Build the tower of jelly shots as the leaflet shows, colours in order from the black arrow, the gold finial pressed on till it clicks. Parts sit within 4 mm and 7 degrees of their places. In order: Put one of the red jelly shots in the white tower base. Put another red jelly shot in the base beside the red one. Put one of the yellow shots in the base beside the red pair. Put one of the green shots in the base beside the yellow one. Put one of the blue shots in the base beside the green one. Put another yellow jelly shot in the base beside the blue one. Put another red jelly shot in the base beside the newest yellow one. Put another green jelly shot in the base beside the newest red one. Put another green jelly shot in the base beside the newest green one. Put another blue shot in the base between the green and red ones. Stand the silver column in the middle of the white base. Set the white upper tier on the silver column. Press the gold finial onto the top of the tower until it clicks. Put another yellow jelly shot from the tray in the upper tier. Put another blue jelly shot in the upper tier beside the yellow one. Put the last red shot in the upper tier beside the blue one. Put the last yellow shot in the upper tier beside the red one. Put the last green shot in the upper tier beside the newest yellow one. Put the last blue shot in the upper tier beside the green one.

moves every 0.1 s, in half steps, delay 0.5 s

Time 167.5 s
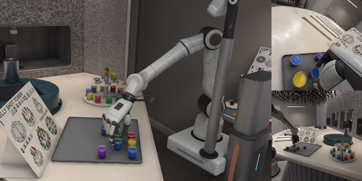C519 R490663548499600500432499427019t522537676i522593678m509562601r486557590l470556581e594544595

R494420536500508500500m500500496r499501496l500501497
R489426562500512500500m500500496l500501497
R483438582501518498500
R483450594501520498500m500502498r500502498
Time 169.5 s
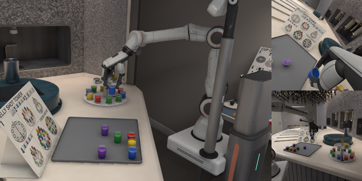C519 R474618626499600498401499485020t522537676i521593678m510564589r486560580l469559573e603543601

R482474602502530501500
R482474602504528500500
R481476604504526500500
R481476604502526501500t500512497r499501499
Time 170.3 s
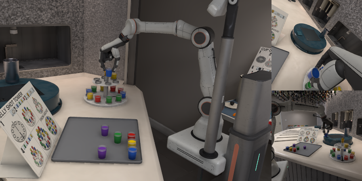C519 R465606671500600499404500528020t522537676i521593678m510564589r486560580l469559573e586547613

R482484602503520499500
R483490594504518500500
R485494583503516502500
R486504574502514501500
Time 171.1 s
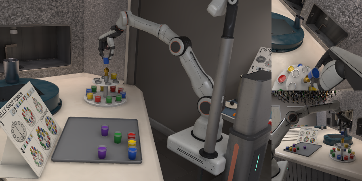C519 R456599715500600500418500557020t521537676i521593678m510564589r485561580l469559572e563566637

R500566512502502501500
R501562506502502501500
R501554503
R501534498
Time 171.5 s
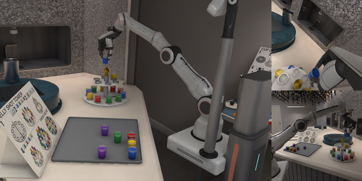C519 R454606728500600500423500564020t521537676i521593678m510564589r485561580l469559572e555580647

R502514497
R504504498
R503500499
hold
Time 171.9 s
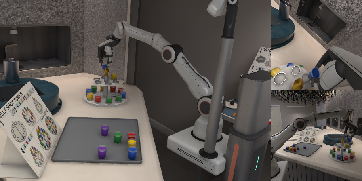C519 R453620730500600500424500565020t521537676i521593678m510564589r485561580l469559572e558575645

hold
hold
hold
R504496498
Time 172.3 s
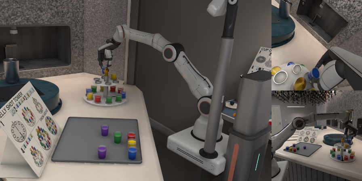C519 R453622730499600500424499565020t521537676i521593678m510564589r485561580l469559572e559574644

hold
R504496498
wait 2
R503510499
R504524498
R504530498
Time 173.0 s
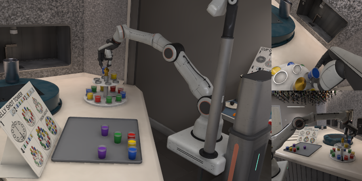C519 R453622729499600500424499565020t521537676i521593678m510564589r485561580l469559572e559574643

R503526499
R503522499
R503516499t500510498i501492498
R503508499t500503500i500497500
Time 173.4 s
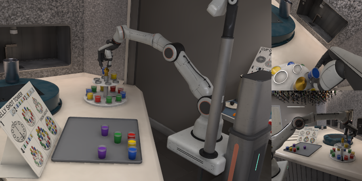C519 R454625729500600500424500565020t521537676i521593678m510564589r485561580l469559572e559573643

Rt500499500i500501500
Rt500499500i500501500
Rt500498500i500501500
R503494499t500498500i500502500
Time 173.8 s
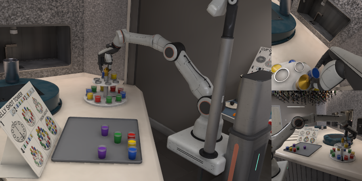C519 R454630729500600500424499565020t521537676i521593678m510564589r485561580l469559572e560572643

R503486499t500495500i500505500m500499502r500499502l500499502
R503466499i500505500m500499508r501496504l501497504
R502446497t500498500m499499508r500497509l501497507
R504424493i500502500m499500509r500499506l501499505
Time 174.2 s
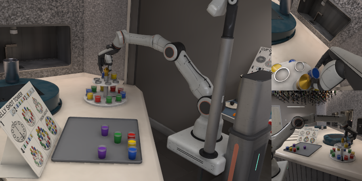C519 R454631729499600500424499565023t521535676i521596678m510564589r485561580l469559572e560572643

R508414484t501500500m499499507r500500504l501500503
R516424460m500498506r500500503l501500502
R522444436m500499504r500500503l500500502
R528470418i500499500r500500503l500500502
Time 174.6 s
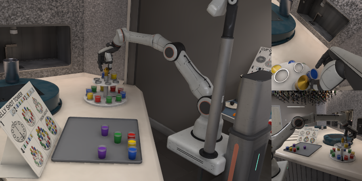C519 R454624729499600501424499565030t521531676i521601678m509563596r486557585l469556577e559573643

R531490411m500501502r500500503l500500503
R531504406r500500503
R534510403l501500502
R535516401498502499500
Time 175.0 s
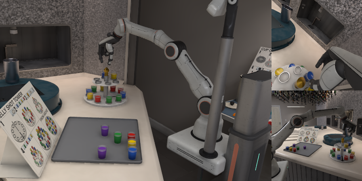C519 R456609721499600501424499565029t521531676i521603678m509561604r486557590l470556581e563566638

R535518401
R535518401
R533520400
R533522400
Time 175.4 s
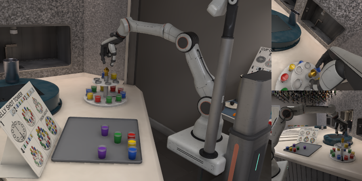C519 R463609701499600501424498565030t521531676i521603678m509562605r486557594l469556584e576552622

R535524401
R534524403
R532524404
R532524404498502496500
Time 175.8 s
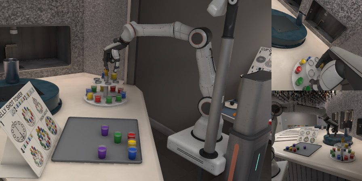C519 R470614679498600501425498566030t521531676i521602678m509562605r486557594l470556584e589546610

R534526403
R531528403498500499500
R531528406
R531528406
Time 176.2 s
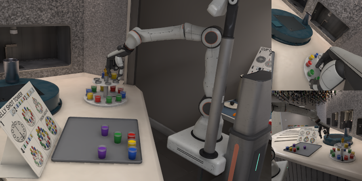C519 R477620657498600501425498566030t521531676i521602678m509562605r486557594l470556584e602543601

R531530403497500498500
R531530403
R532532404
R531532406
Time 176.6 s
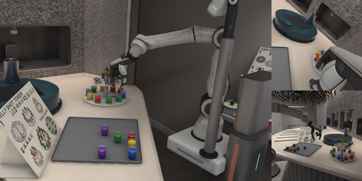C519 R484626636498600501426498567030t521531676i521602678m509562605r486557594l470556584e613543598

R530532405497502498500
R530534405
R531536406
R530536405
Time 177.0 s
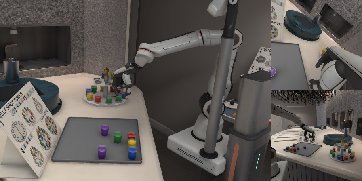C519 R491633614498600501426498567030t521531676i521602678m509562605r486557594l470556584e620543599

R530536405
R529536407
R529536414
R524536430
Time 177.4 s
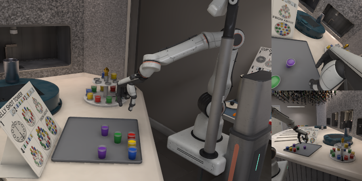C519 R498641594498600501427498568030t521531676i521602678m509562605r486557594l470556584e620543602

R516530449
R508522472
R502512489
R501504498
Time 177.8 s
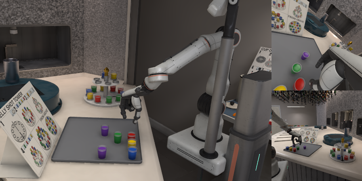C519 R504649573498600501427498568030t521531676i521602678m509562605r486557594l470556584e614543602

hold
hold
hold
hold
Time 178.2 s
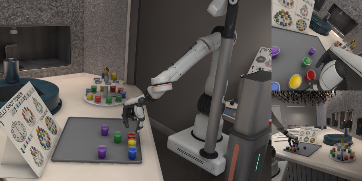C519 R507654566499600500426499568030t521531676i521602678m509562605r486557594l470556584e610543599

R499500502
R498500503
hold
hold
R502512501
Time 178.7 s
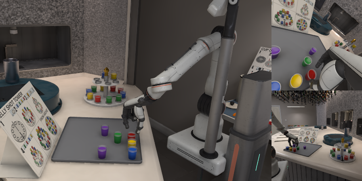C519 R507654566500600499426500568030t521531676i521602678m509562605r486557594l470556584e610543599

R502526501
R501532503
R501530503t500502500i500497500
R502520501t500504500i500495500
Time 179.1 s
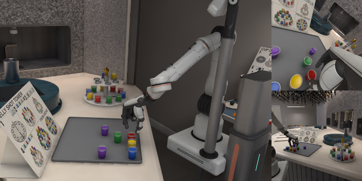C519 R506655566500600499426500568030t521531676i521602678m509562605r486557594l470556584e610543599

R502512501t500504500i500495500
R502506501t500504500i500495500
Rt500503500i500494500
Rt500503500i500494500
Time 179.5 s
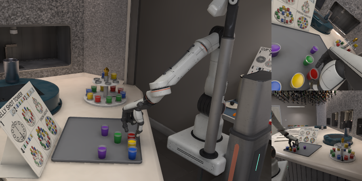C519 R506661566500600499426500568029t522531676i521602678m509562605r486557594l470556584e607543597

Rt500499500i500499500
Rt500504499i500495498m500500499r500500499l500500499
Rt500509498i501491497m500500496r500500496l500500496
Rt501513497i502488497m500499495l501500496
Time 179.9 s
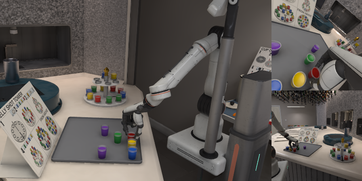C519 R506663566500600499426500568021t522536676i522596678m509562605r486557594l470556584e606543596

R501496503m500500495r500500496l501501496
R501488503i501489498m500500495r500500496l501501496
R500470504500502500500m500500496r500500496
R495454511m500500496r500501496l500501497
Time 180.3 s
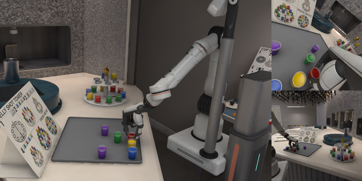C519 R506663566500600499426500568020t522536676i522594678m509562604r486557592l470556583e606543596

R481448533m500500496r500501496l500501497
R466448557m500500496r500501496l500501497
R455452574500502500500m500500496r500501496l500501497
R452458583502504501500
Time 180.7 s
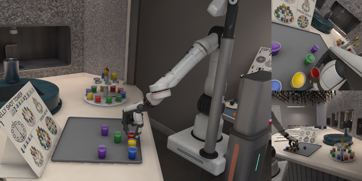C519 R506660566499600499427500568019t522537676i522594678m509562597r486557587l470557578e607543597

R450466586502504501500m500501497r499502498l500501498
R448468588502504501500
R448468593m500502498r499502499
R451470592503504502500
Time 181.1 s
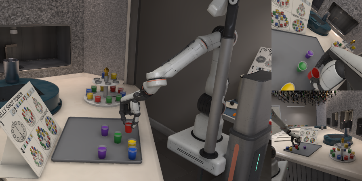C519 R499649577500600499427501569019t522537676i522594678m509562592r486558582l469558574e612543600

R452472590
R451472592502504504500
R454472594501506503500
R454474594
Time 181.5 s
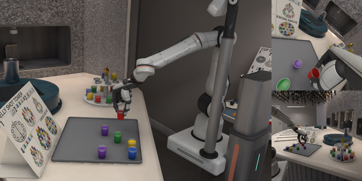C519 R487642596501600499429501570020t522537676i521594678m509563589r486560580l469559572e609543599

R456476595503504502500
R459476595503504502500
R459476597503504502500
R459478597503504502500
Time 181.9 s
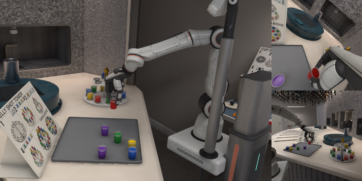C519 R476636617500600498431501572020t522537676i521594678m509564589r486561580l469559572e602543598

R462480597501506503500
R463480600
R466480602503504502500
R467482600503504502500
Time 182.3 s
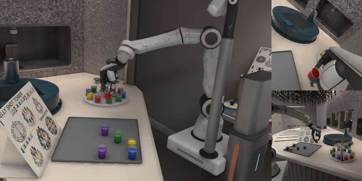C519 R467630638500600499433501574020t522538676i521594678m509564589r486561580l469559572e592544601

R469484601502504504500
R470484602503504502500
R471484600502504501500
R472486603501504503500
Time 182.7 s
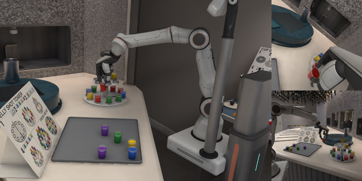C519 R458626660501600499435501576020t522538676i521594678m509564589r486561580l469559572e581548607

R475488603502504504500
R475486603
R475488598503502502500
R479494593502504501500
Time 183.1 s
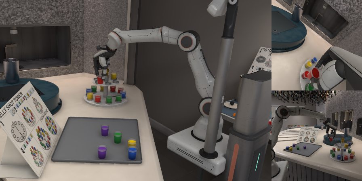C519 R451622682501600499437501578020t522538676i521594678m509564589r486561580l469559572e569554617

R483502575
R489508555
R493508529
R499508509
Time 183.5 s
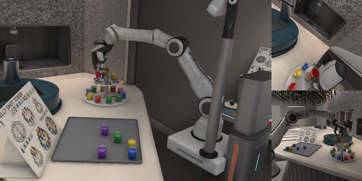C519 R445620705500600500438501579020t522538676i521594678m509564589r486561580l469559572e558566629

hold
hold
hold
hold
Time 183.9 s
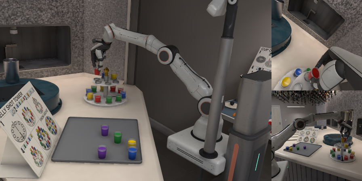C519 R442621717500600499439501580020t522538676i521594678m509564589r486561580l469559572e550578638

hold
hold
R504498498
R505496496
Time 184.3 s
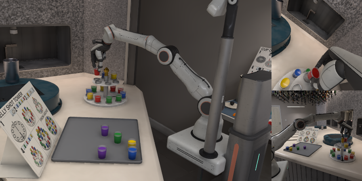C519 R442622717500600500439500580020t522538676i521594678m509564589r486561580l469559572e551577638

hold
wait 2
R503512502
R503524502
R502530501
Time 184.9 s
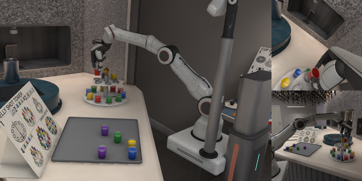C519 R442622717500600500439500580020t522538676i521594678m509564589r486561580l469559572e551576637

R503524499
R503520499
R504514500t500508499i501491498
R504510500t500503499i500497499
Rt500499500i500501500
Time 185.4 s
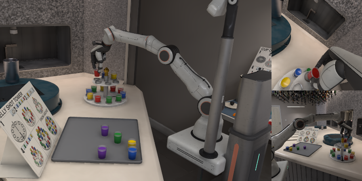C519 R442626717500600500439500580020t522538676i521594678m509564589r486561580l469559572e551576637

Rt500499500i500501500
Rt500498500i500502500
R503494499t500498500i500502500
R503486499t500495500i500507500m500499503r500499502l500499502
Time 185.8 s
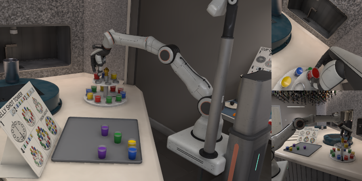C519 R442631717500600500439500580021t522537676i521594678m509564589r486561580l469559572e552575637

R504468493t500496500i500506500m500499508r500498506
R509454482t500498500m500499508r500498505l500499506
R519456455500498500500m499500509r500498509l502496506
R532468428500496500500m499500508l501498507
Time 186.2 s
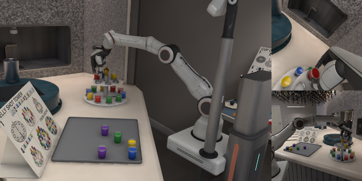C519 R442631717500600500439500580024t521535676i521597678m509564589r486561580l469559572e552575637

R539478409500494500500i500499500m500498506r500499506l501499505
R542486401500494500500m500500503l500501504
R540494400498494499500m500500502r500500502l501500503
R541496398498494499500m500501502
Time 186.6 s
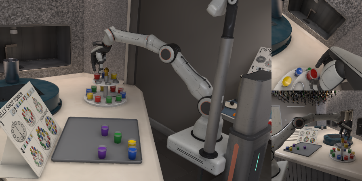C519 R443623713499600500439500579030t521531676i521603678m509563598r486558587l469557578e555570634

R544498398498494499500r500500501
R543500399499494497500
R540502400498494496500
R540504397497494498500
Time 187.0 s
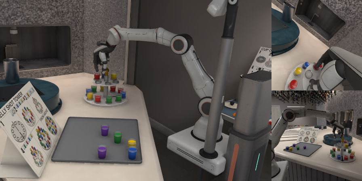C519 R452620692498600501436498576030t521531676i521602678m509562604r486557593l469556584e569555620

R541506398497494498500
R541508398497492498500
R540510400497492498500
R540512400498492496500
